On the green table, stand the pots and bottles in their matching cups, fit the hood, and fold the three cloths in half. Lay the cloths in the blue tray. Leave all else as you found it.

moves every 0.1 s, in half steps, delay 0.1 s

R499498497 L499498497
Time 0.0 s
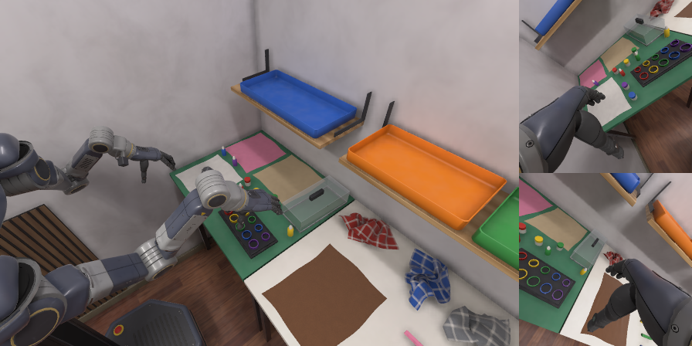C543 R488658370500600500583500556096t515488623i521606624m504606625r487607622l472604602e417662340 L393669433500600500417500444096t515512623i521394624m504394625r487393622l472396602e310666427

B504500500
B514500500
B527500500
B538500500
B544500500
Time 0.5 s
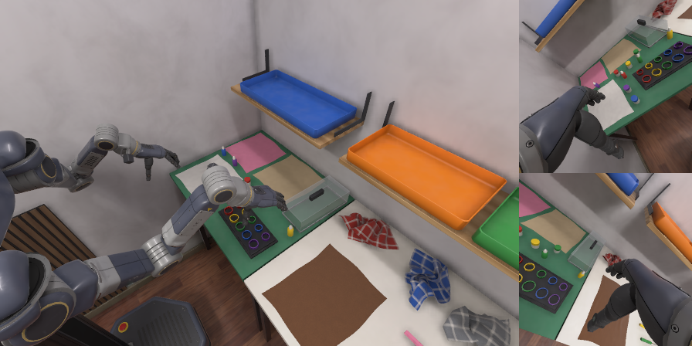C543 R493657374500600500583500556096t515488623i521606624m504606625r487607622l472604602e422662344 L398668436501600500417501444096t515512623i521394624m504394625r487393622l472396602e315666430

B545500500
B541500500
B531500500
B519500500
hold
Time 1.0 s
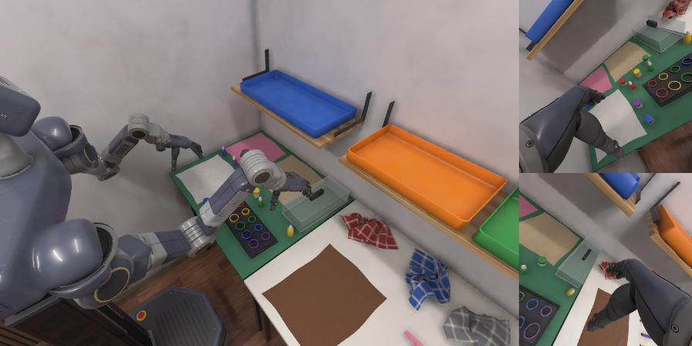C543 R513658387500600499583501556096t515488623i521606624m504606625r487607622l472604602e440662356 L418669449500600500417499444096t515512623i521394624m504394625r487393622l472396602e334666443

hold
R496498496
hold
hold
hold
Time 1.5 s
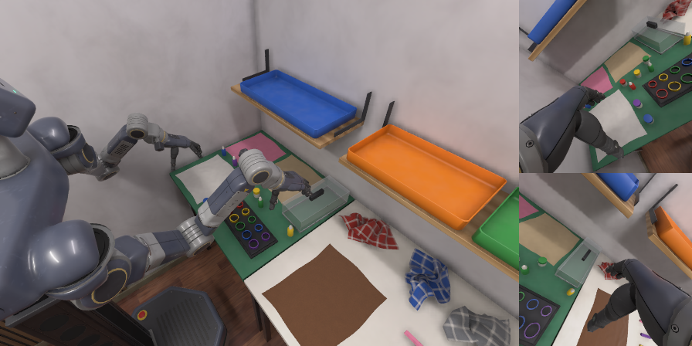C543 R512658386500600500583500556096t515488623i521606624m504606625r487607622l472604602e441662357 L417668449500600500417500444096t515512623i521394624m504394625r487393622l472396602e335666443

hold
hold
hold
hold
R501502498 L501502498
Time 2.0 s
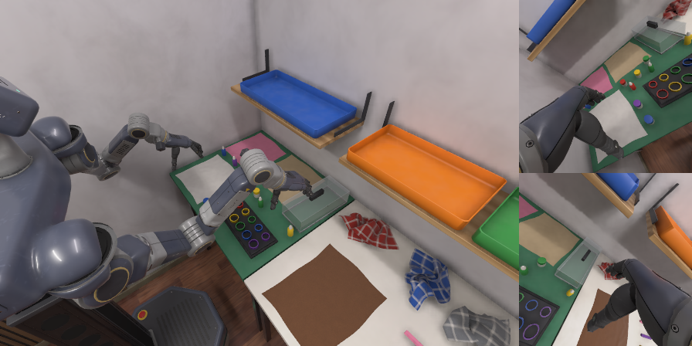C543 R512658387500600500583500556096t515488623i521606624m504606625r487607622l472604602e442662357 L417668449500600500417500444096t515512623i521394624m504394625r487393622l472396602e335666444

R501512498e502510501 L501512498e502512501
R499526497e502528501 L499526497e501526503
R499540497e500540500 L499540497e500540500
R499548497e497546496 L499548497e499548493
R499548497e497546496 L498548499e497548492
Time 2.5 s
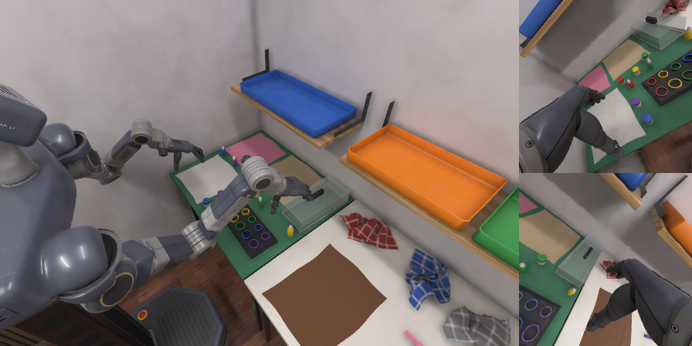C543 R513665387500600500583500556096t515488623i521606624m504606625r487607622l472604602e442668357 L418676449500600500417500444096t515512623i521394624m504394625r487393622l472396602e335671443

R499542497e500542500 L499542497e500542500
R499540497e500540500 L499538497e501540503
R499538497e502538501 L499536497e503538504
R499528497e504534504 L499528497e505532512
R499512497e506518505 L499512497e507518513
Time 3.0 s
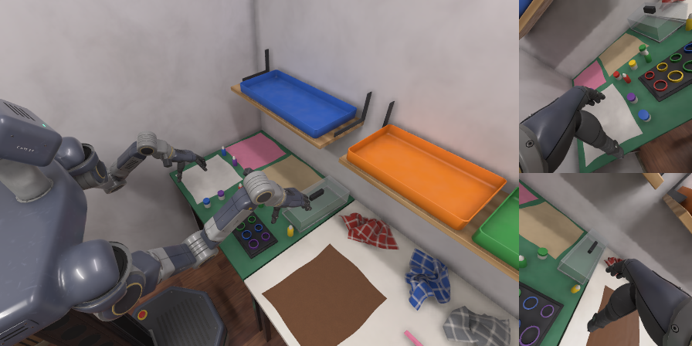C543 R513677387500600500583500556096t515488623i521606624m504606625r487607622l472604602e441680356 L418688449500600500417500444096t515512623i521394624m504394625r487393622l472396602e334683442

R499500497 Le504504506
hold
hold
hold
hold
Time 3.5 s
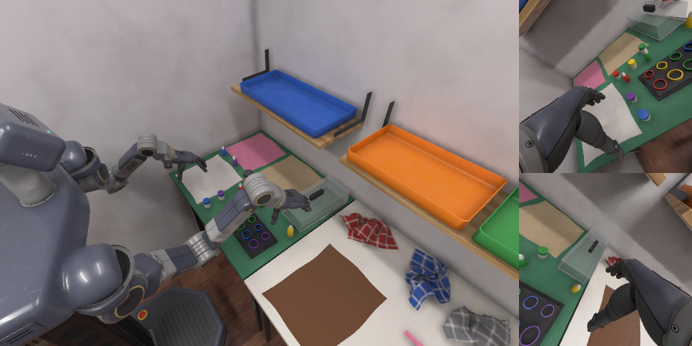C543 R513678387500600500583500556096t515488623i521606624m504606625r487607622l472604602e442682357 L418688449500600500417500444096t515512623i521394624m504394625r487393622l472396602e335686444

Lr500501500
Li501500500m501500500r500518501l500505503
Li502500500r500547490l503533506
Li502500500m502500500r502562461l507560489
Lr503542450l507556459
Lr501516459l502527455
Lr501502482l501504474
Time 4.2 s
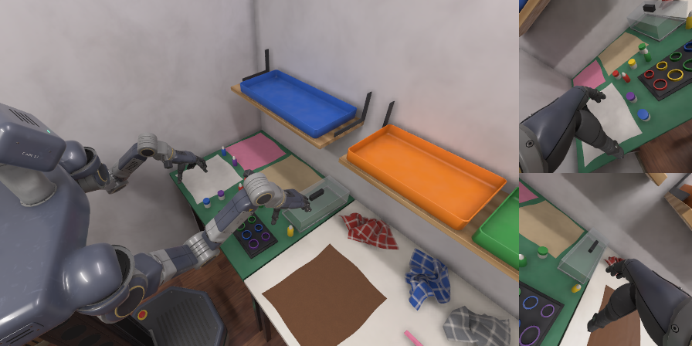C543 R512678387500600500583500556096t515488623i521606624m504606625r487607622l472604602e442682357 L418688449500600500417500444096t515512623i523394624m506394625r489459585l478458589e335686444

Ll500499490
Lt500497501i500506501m500503500r500500498l501499496
R501500494 L499502497500502500500t500489501i500515501m500512500
R503500486 L501504494t500488501i501514501m500512500
R508500475 L504506491500506500500t500488500i501511500m500512500
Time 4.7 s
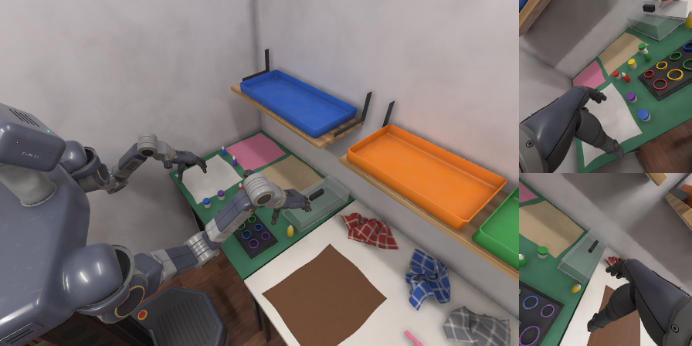C543 R513678386500600500583500556096t515488623i521606624m504606625r487607622l472604602e442682357 L418689449500600500417500445092t515508624i523403626m506399625r490460567l479461560e335686443

R511502465 L507510490500510500500t500489500i500504500m500512500
R514504455 L508516488500512500500t500494500i500504500m500510500
R517504448 L512520486500514500500t500494500i500504500m500505500
R520504443 L513522484500516500500t500496500i500504500m500502500
R521506441 L513524482501518498500t500492500m500504500r500500499l500500499
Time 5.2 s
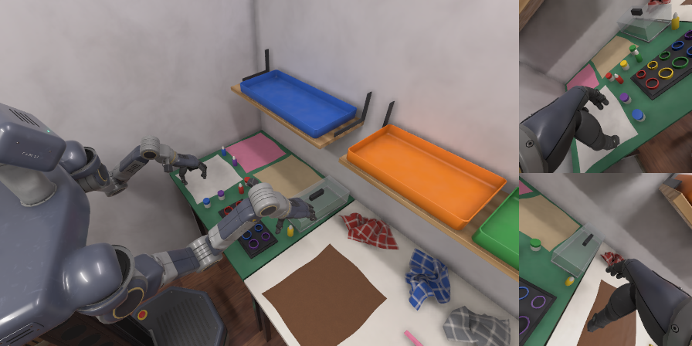C543 R516679377500600500583500556096t515488623i521606624m504606625r487607622l472604602e445683354 L420692447500600499412500453062t515493624i524415626m506416625r490460566l479461560e334688441

R522506439 L515526483501518498500t500498500m500501500
R520506438 L515526483500518500500
R519504440 L513524482500516500500t500502500
R520504443 L511520483500514500500r500500501
R519504449 L509518487500514500500
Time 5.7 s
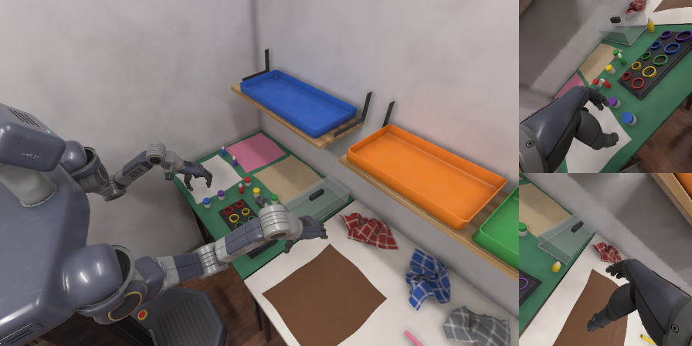C543 R522680360500600500583500556096t515488623i521606624m504606625r487607622l472604602e450684349 L424700442500600500405500468056t515488624i524417626m506417625r490460566l478461559e334691437

R516504454 L508516488500512500500
R514502460e514496494 L507514490501510498500e499498502
R511502465 L507512490500510500500e498498504
R507502472 L505510494500508500500e502498501
R505502476 L504508493500506500500
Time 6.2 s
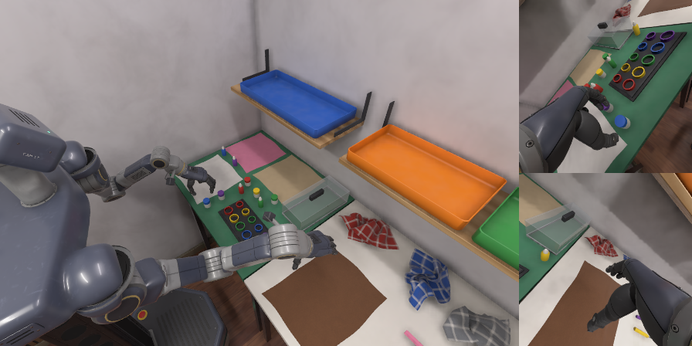C543 R527682349500600500583500556096t515488623i521606624m504606625r487607622l472604602e455683345 L427704440500600500402500479057t515489624i524417626m506417625r490460566l478461559e333691437

R504502484 L503504495
R503500490 L502502496500502500500
R501498494
hold
hold
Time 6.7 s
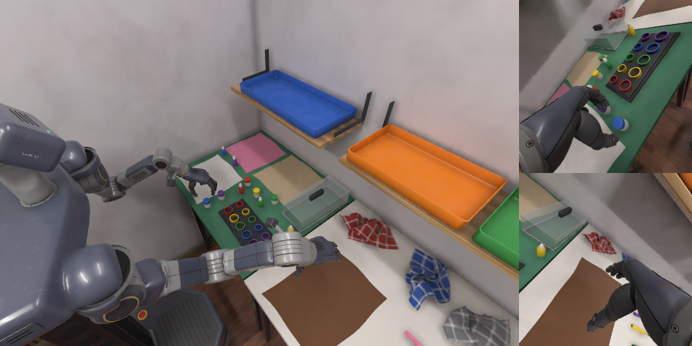C543 R528682345500600500583500556096t515488623i521606624m504606625r487607622l472604602e456683344 L428706439500600500402500483057t515489624i524417626m506417625r490460566l478461559e334691436

hold
hold
R497498496 L496498498
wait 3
L499506497
L499512497
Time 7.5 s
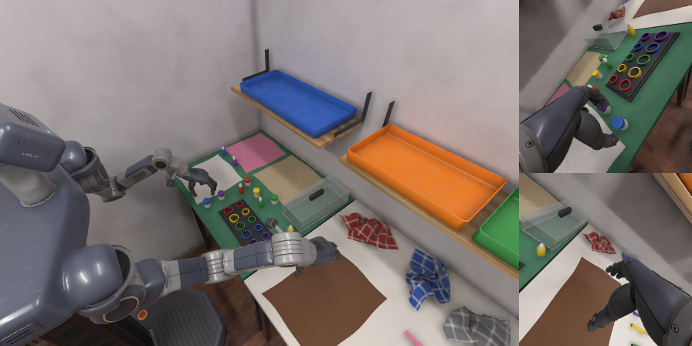C543 R528682345500600500583500556096t515488623i521606624m504606625r487607622l472604602e456683344 L427706439500600500402500483057t515489624i524417626m506417625r490460566l478461559e333691436

L498520499
L498528499
L499532497
L499532497
L498526499
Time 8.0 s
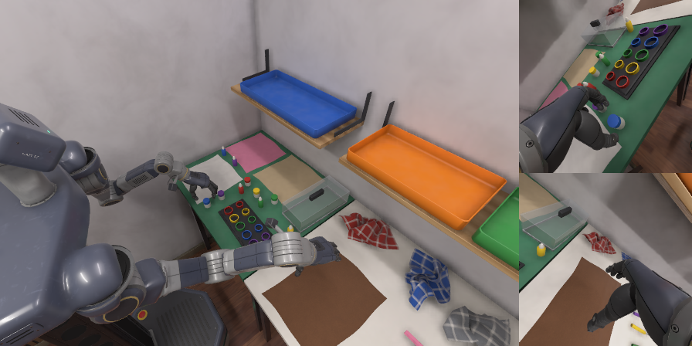C543 R528682345500600500583500556096t515488623i521606624m504606625r487607622l472604602e456683344 L428712438500600500402500483057t515489624i524417626m506417625r490460566l478461559e331693432

L498520499
L499516497
L498510499
L498504499
hold
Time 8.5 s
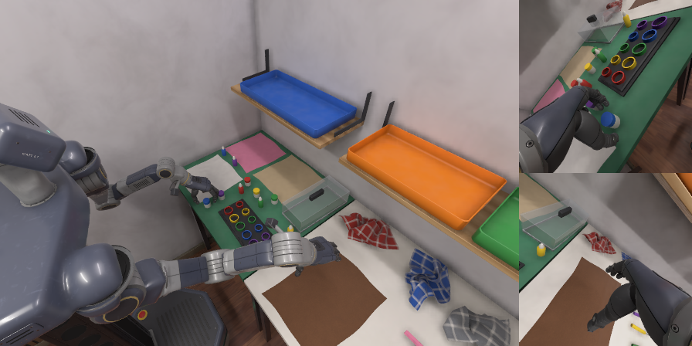C543 R528682345500600500583500556096t515488623i521606624m504606625r487607622l472604602e456683344 L428718438500600500402500483057t515489624i524417626m506417625r490460566l478461559e330694428

hold
Lt500496500i500504500m500504500
Lt500495500i500505500m500505500
Lt500495500i500505500m500505500
Lt500496500i500505500m500505500
Lt500496500i500506500m500505500
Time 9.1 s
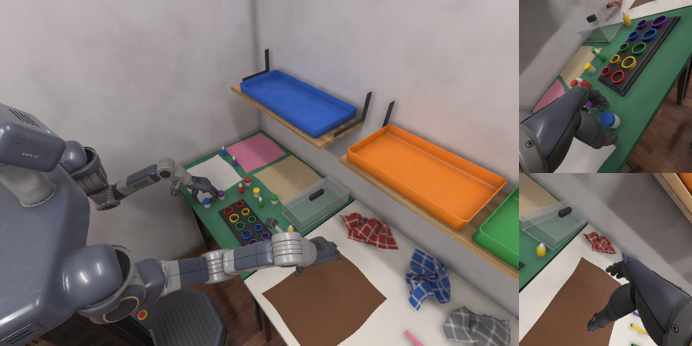C543 R528682345500600500583500556096t515488623i521606624m504606625r487607622l472604602e456683344 L428718438500600500402500483048t515485624i524421626m506422625r490460566l478461559e330695428

Lt500496500i500506500m500505500
Lt500496500i500506500m500505500
Lt500496500i500506500m500505500
Lt500496500i500506500m500505500
Lt500496500i500506500m500505500
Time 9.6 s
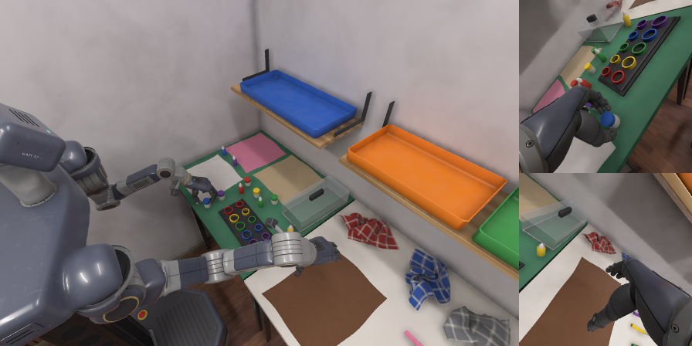C543 R528682345500600500583500556096t515488623i521606624m504606625r487607622l472604602e456683344 L428718438500600500402500483034t515479625i524431626m506430625r490460566l478461559e330694428

Lt499495500i500506500m500505500
Lt499495500i500506500m500505500
Lt500499500i500502500m500501500
Lt501494499i499503499m500502499r500499499
Lt501489497i499505498m500504498r500500497l500500498
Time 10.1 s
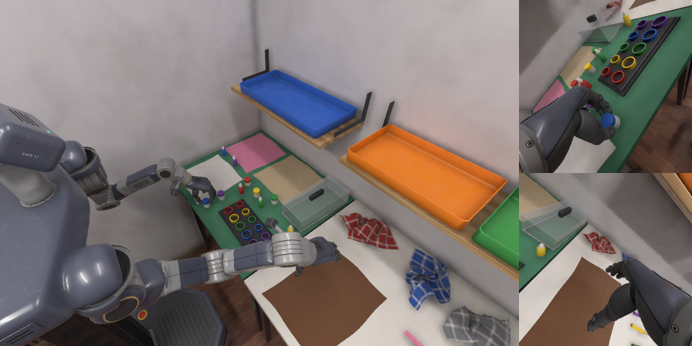C543 R528682345500600500583500556096t515488623i521606624m504606625r487607622l472604602e456683344 L428718438500600500402500483024t515476625i524437626m506435626r490460566l478461559e330694428

Lt501487497i499506498m500505498l501500497
Lm500505498r500500497
Lt501487497i499508498m500507498r500500497l501499498
Lr500500497l501499498
Lr500500497l500500498
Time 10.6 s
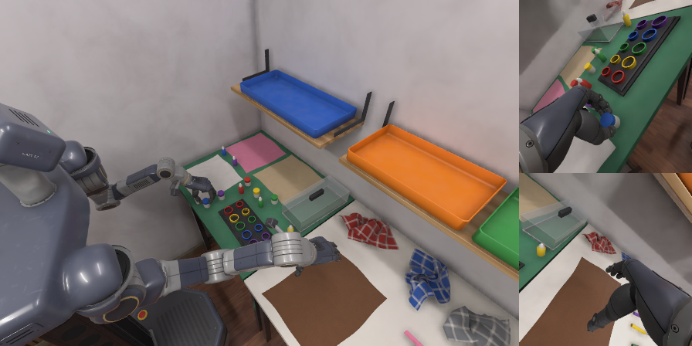C543 R528682345500600500583500556096t515488623i521606624m504606625r487607622l472604602e456683344 L428718438500600500402500483023t515474624i524437626m506435625r490460562l479460556e330694428

Lr500500497l500500498
L498498499
L498492499r500499498l500499498
L498486499
L498476499
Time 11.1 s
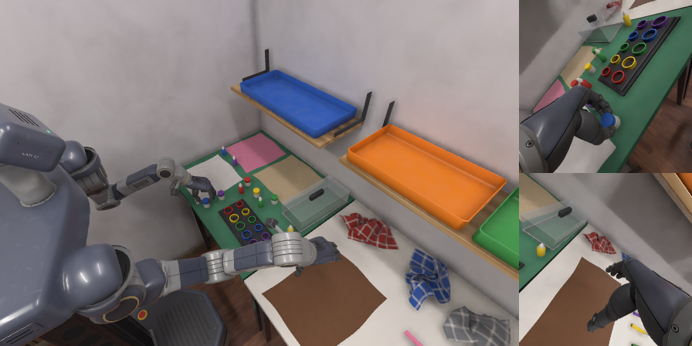C543 R528682345500600500583500556096t515488623i521606624m504606625r487607622l472604602e456683344 L428717438500600500402500483022t515474625i524438626m506436626r490460559l478459553e330694428

L501466498t502487497r500499498l500499499
L503456495
L507450490
L520462479r500498499
L536478464
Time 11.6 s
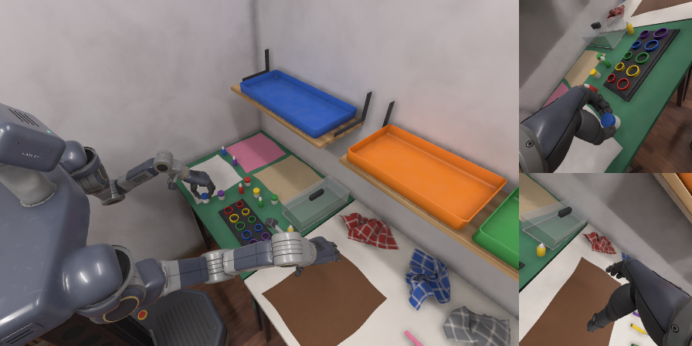C543 R528682345500600500583500556096t515488623i521606624m504606625r487607622l472604602e456683344 L428707438500600500402500483022t516474625i524438626m506436626r490459556l478458551e334692434

L543490459e554494531
L544498457502500501500e555494525
L545500455e558494518
L543498454500500500500e560494514
L542500456e559494512
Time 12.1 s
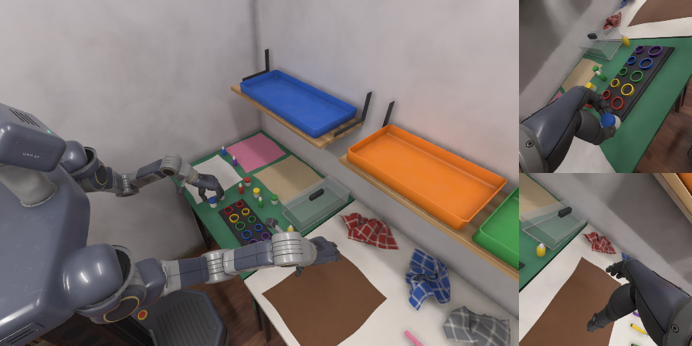C543 R528682345500600500583500556096t515488623i521606624m504606625r487607622l472604602e456683344 L440705427499600500402499483022t516474625i524438626m506436626r490457556l478458551e349691442

L544500457500500500500
L544498457
L542498456
L542500456500500500500
L544498457
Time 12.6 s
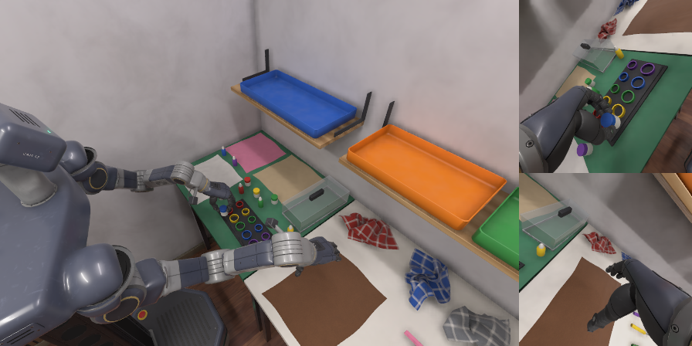C543 R528682345500600500583500556096t515488623i521606624m504606625r487607622l472604602e456683344 L452705415498600500402498483022t516474625i524438626m506436626r490457556l478458551e366689444

L544498457500500500500e561482499
L542498456e560480497
L541498458500500500500
L540498460
L537500463
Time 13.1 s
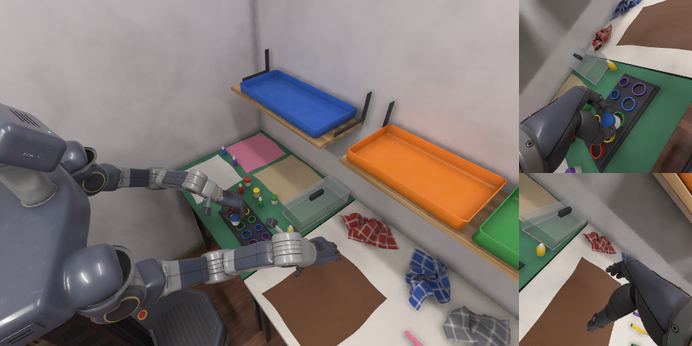C543 R528682344500600500583500556096t515488623i521606624m504606625r487607622l472604602e456683344 L465705403497600500402497483022t516474625i524438626m506436626r490457556l478458551e383684442

L532500467
L524504474
L519510480500500500500
L511516488
L503518495
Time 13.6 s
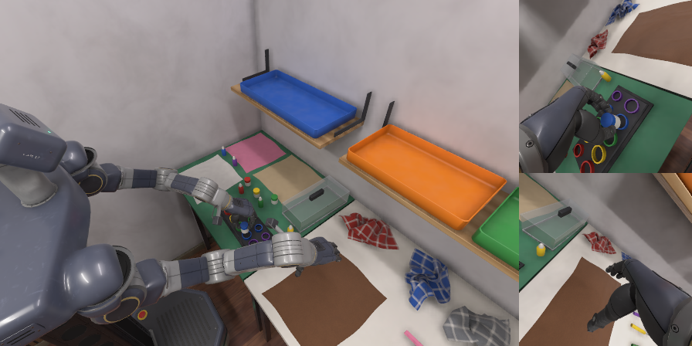C543 R528682344500600500583500556096t515488623i521606624m504606625r487607622l472604602e456683344 L473706395497600500402497483022t516474625i524438626m506436626r490457556l478458551e393682438

L498514499
L497508501
hold
hold
L498500499
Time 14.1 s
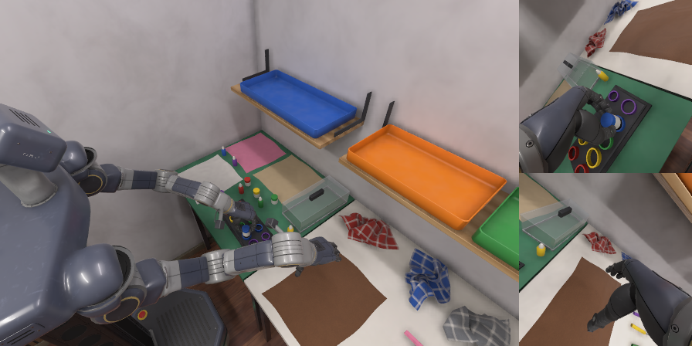C543 R528682344500600500583500556096t515488623i521606624m504606625r487607622l472604602e456683344 L474709394497600500402497483022t516474625i524438626m506436626r490457556l478458551e392683437

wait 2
L497500501
L496502500
L496504500
L498506499e498498504
L500508500
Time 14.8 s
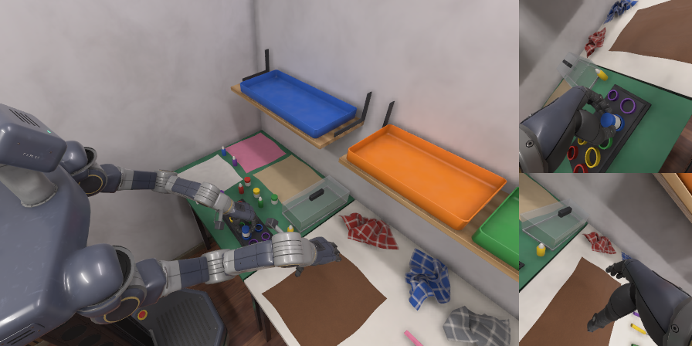C543 R528682344500600500583500556096t515488623i521606624m504606625r487607622l472604602e456683344 L474711394497600500402497483022t516474625i524438626m506436626r490457556l478458551e391684437

L498508499
L498508499
L497508501
L497506501
L498504499
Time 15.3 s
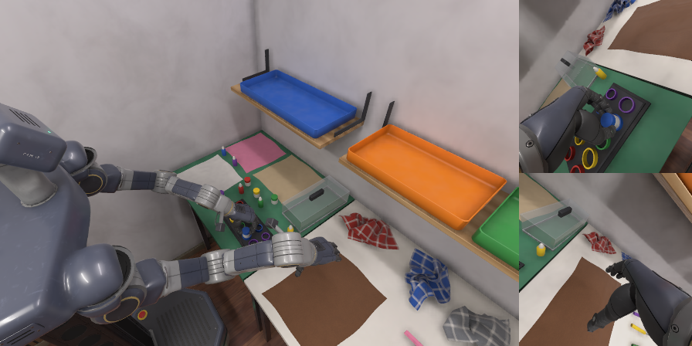C543 R528682344500600500583500556096t515488623i521606624m504606625r487607622l472604602e456683344 L474713394497600500402497483022t516474625i524438626m506436626r490457556l478458551e391684437

hold
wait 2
Lt500493499i499504499m500503499
Lt500501500i500501500m500501500
Lt500501500i500498500m500498500
Lt500502500i500497500m500497500
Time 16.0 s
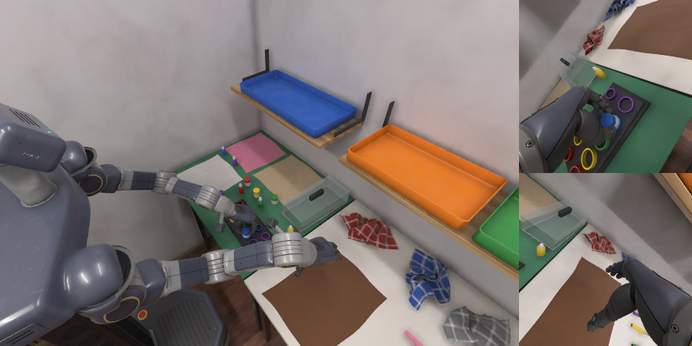C543 R528682344500600500583500556096t515488623i521606624m504606625r487607622l472604602e456683344 L474714394497600500402497483024t516475625i524437626m506436626r490457556l478458551e390684437

Lt500503500i500496500m500496500
Lt500507500i500490500m500492500r500501502l500501501
Lt500505500i500490500m500492500r500503503l501502505
Li499493499r500502506l500501503
Lm500498499r500501504l501502503
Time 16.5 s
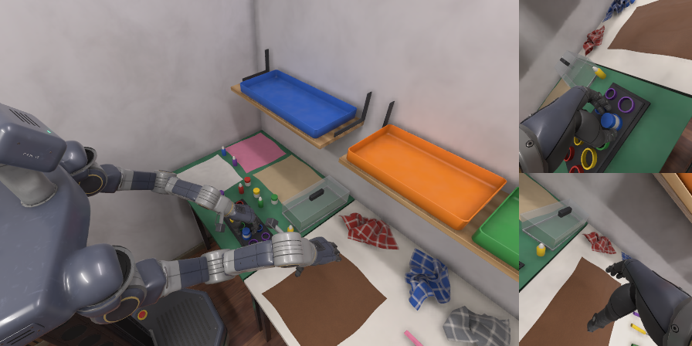C543 R528682344500600500583500556096t515488623i521606624m504606625r487607622l472604602e456683344 L474714394497600500402497483039t516482625i524427626m506427626r490459558l478459553e390684437

Ll501502503
Lt500499500r500500502
Ll500500502
Lr500500502
Lr500500502l500500501
Lr500500502l500500501
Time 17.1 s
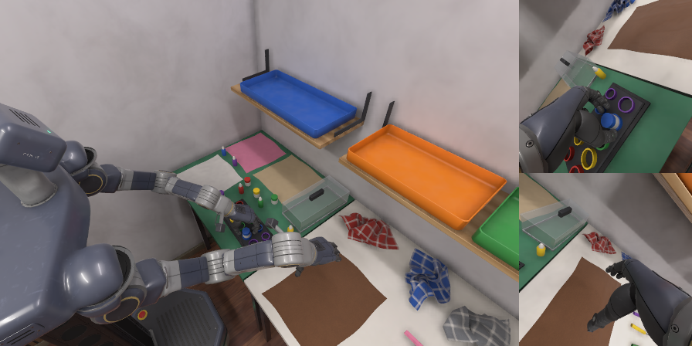C543 R528682344500600500583500556096t515488623i521606624m504606625r487607622l472604602e456683344 L474714394497600500402497483041t516481625i523425625m506425625r490460564l479461558e390684437

Lr500500502
Ll500499501
L498496499
R499498497 L498490499
R498500495 L497480501
R497500492 L496470503
R496500489 L492468512
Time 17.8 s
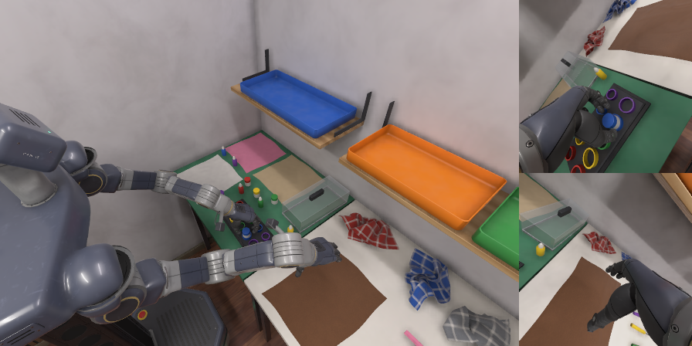C543 R528682344500600500583500556096t515488623i521606624m504606625r487607622l472604602e456683344 L474712394497600500402497483041t516481625i523425625m506425625r491460566l478461560e391684437

R498502486 L482472527500502500500
R497502483 L472480542e470498525
R496502480 L469490552498502499500e456504525
R497502479 L469498554e449510521
R498502477 L466500554501502498500e449510517
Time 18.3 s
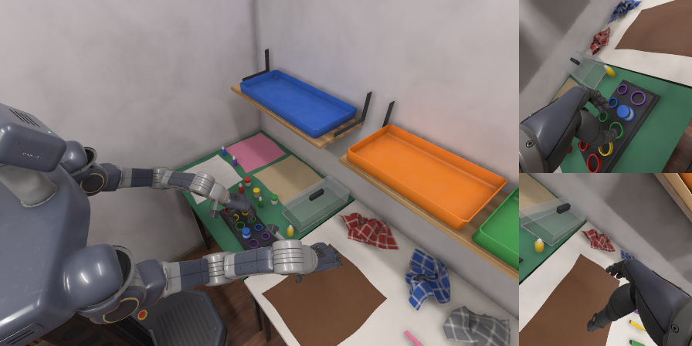C543 R528683340500600500583500556096t515488623i521606624m504606625r487607622l472604602e457684342 L469705403497600500401497484041t516481625i523425625m506425625r491460566l478461560e385683442

R497502474 L466500554
R497504470 L467500553500502500500
R499504470 L467500553500502500500
R499504470 L469498554500502500500
R498504472 L469500554500502500500e453502510
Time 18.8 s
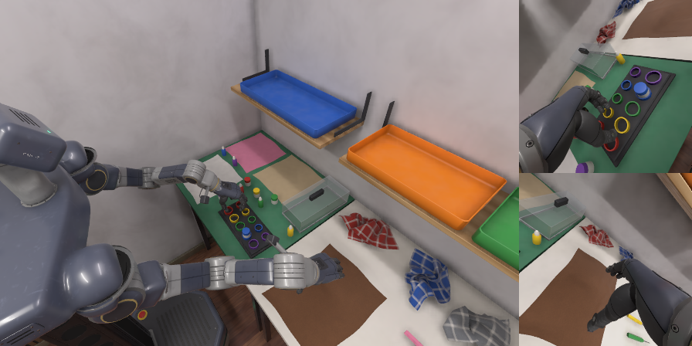C543 R528684333500600500583500556096t515488623i521606624m504606625r487607622l472604602e458684339 L460706418498600500401498486041t516481625i523425625m506425625r491460566l478461560e370686445

R497504474 L467498553501502498500e452500507
R497504474 L466498554501502498500e453502503
R498502477 L466500554500502500500e456502503
R499502479 L469500554500502500500
R499502479 L469498554500502500500
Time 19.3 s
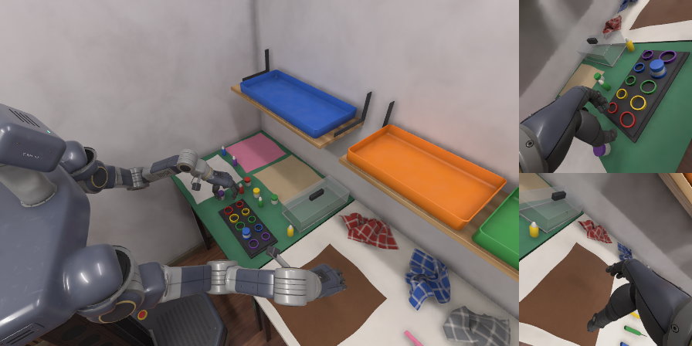C543 R528685326500600500583500556096t515488623i521606624m504606625r487607622l472604602e460685336 L452706433499600500401499488041t516481625i523425625m506425625r491460566l478461560e357687446

R498502481 L469500554500502500500
R497502483 L469502552501502498500
R499502484 L475512541
R498502486 L482526527
R497502487 L489536512e482508487
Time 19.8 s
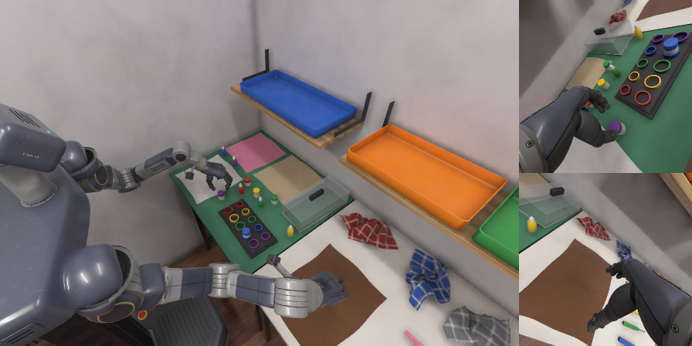C543 R528686321500600500583500556096t515488623i521606624m504606625r487607622l472604602e461685334 L444707447500600500401500490041t516481625i523425625m506425625r491460566l478461560e347688445

R499502488 L496536504
R498500490 L497530501
R497500492 L498524499
R498500495 L498518499
R500500496 L499512497
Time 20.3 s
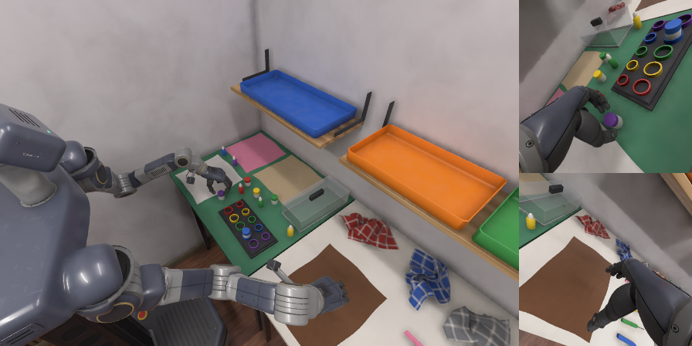C543 R528687318500600500583500556096t515488623i521606624m504606625r487607622l472604602e462685333 L443716449500600500401500490041t516481625i523425625m506425625r491460566l478461560e344691441

R499498497 L498506499
L498502499
hold
hold
Lt499495499i500503500m500504500
Lt499494499i500504500
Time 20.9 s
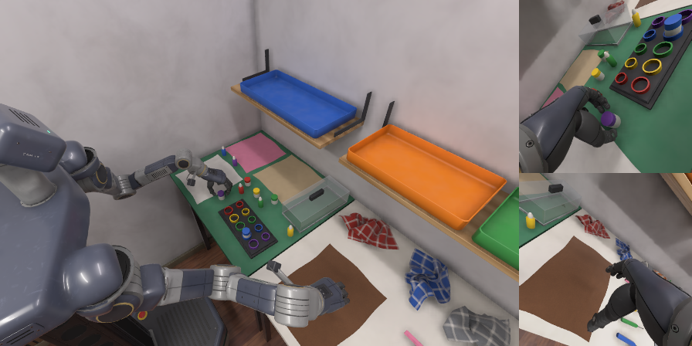C543 R528687318500600500583500556096t515488623i521606624m504606625r487607622l472604602e462685333 L443718449500600500401500490041t516481625i523425625m506425625r491460566l478461560e344692439

Lt500495500i500504500m500504500
Lt500497500i500504500m500504500
Lt500497500i500504500m500504500
Lt500496500i500504500m500504500
Li500504500m500504500
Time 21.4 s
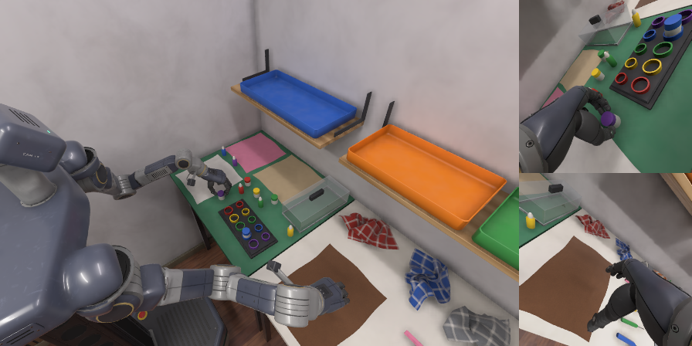C543 R528687318500600500583500556096t515488623i521606624m504606625r487607622l472604602e462685333 L443718449500600500401500490028t515475624i523431625m506432625r491460566l478461560e344692439

Lt500501500i500504500m500502500
Lt500498500i501500500m500501500
Lt501493498i500501499m500502499r500500499l500500499
Lt501488497i499503499m500504498r500500497l501500497
Lt501488497i499505499m500505498
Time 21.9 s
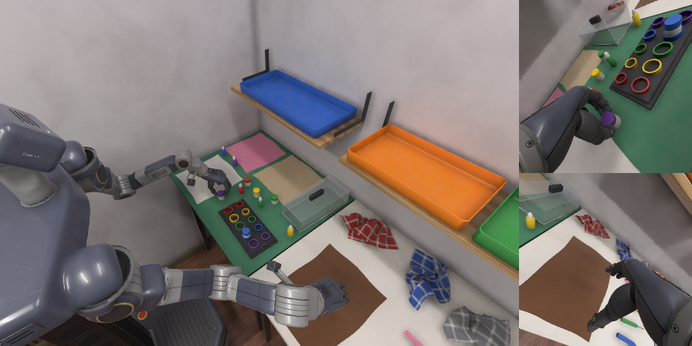C543 R528687318500600500583500556096t515488623i521606624m504606625r487607622l472604602e462685333 L443718449500600500401500490025t515473624i524433625m506434625r491460566l478461559e344692439

Lr500500497l501499497
Lr499500497
Ll500500498
Lr500500497l500500498
hold
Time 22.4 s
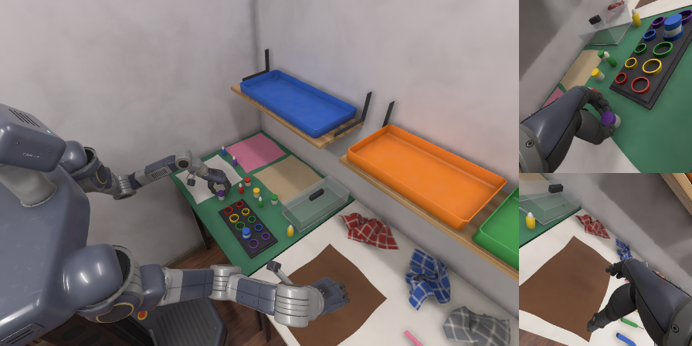C543 R528687318500600500583500556096t515488623i521606624m504606625r487607622l472604602e462685333 L443718449500600500401500490023t515472624i524433625m506434625r490460560l479460555e344692439

L498498499r500499497l500499498
L498494499
L498486499r500499498l500499498
L498476499
L498466499
L498456499r499499499
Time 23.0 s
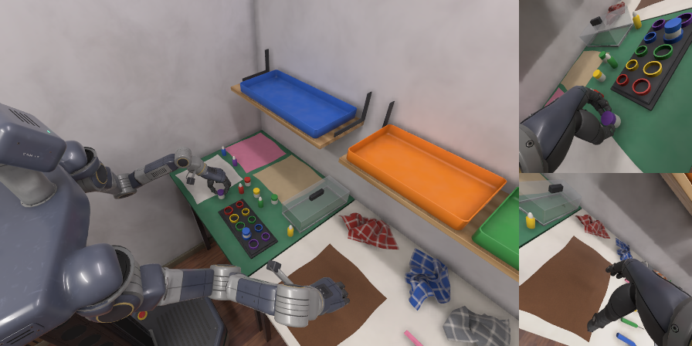C543 R528687318500600500583500556096t515488623i521606624m504606625r487607622l472604602e462685333 L443715449500600500401500490023t515472624i524433625m506434625r490459557l478459552e344691441

L499448497
L506446487
L512452477
L521470463e529482522
L527488451e534490513
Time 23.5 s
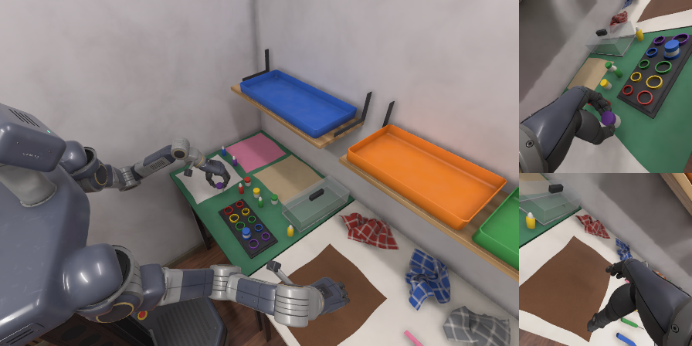C543 R528687318500600500583500556096t515488623i521606624m504606625r487607622l472604602e462685333 L444702447500600500401500490023t515472624i524433625m506434625r490458556l478458551e349686447

L529498447e538498505
L530500446498500499500e539500502
L530500446
L527498446
L527498446
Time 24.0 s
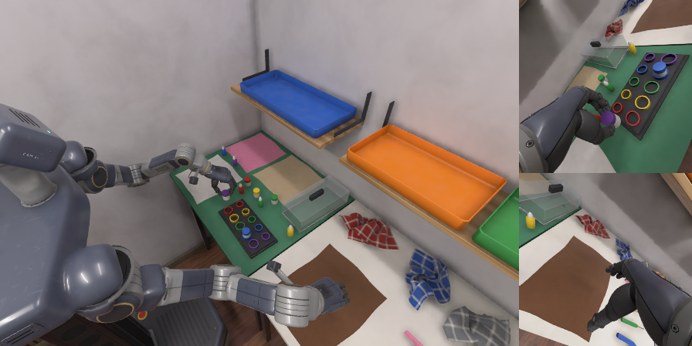C543 R528687318500600500583500556096t515488623i521606624m504606625r487607622l472604602e462685333 L452701433500600500401500490023t515472624i524433625m506434625r490458556l478458551e359685449

L529498447
L529500447
L529500447e547490497
L529498447
L529498447
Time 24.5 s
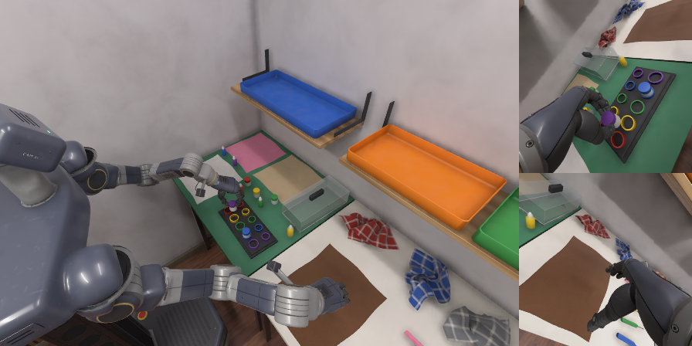C543 R528687318500600500583500556096t515488623i521606624m504606625r487607622l472604602e462685333 L461701418500600499401500490023t515472624i524433625m506434625r490458556l478458551e371684448

L530500446498500499500
L529500447
L529498447
L529498447e549484487
L527498446
